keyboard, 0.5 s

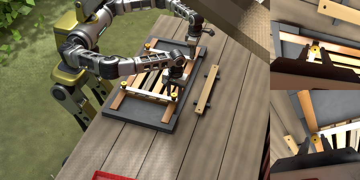R 166 1199 1327, 0 100 0, -92 0 39, 39. L 287 1199 1645, 0 100 0, -34 0 -94, 39. Base. Camera 2130, -1 66 75, 100 1 0

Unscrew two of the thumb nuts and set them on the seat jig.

R> e51 L> e56
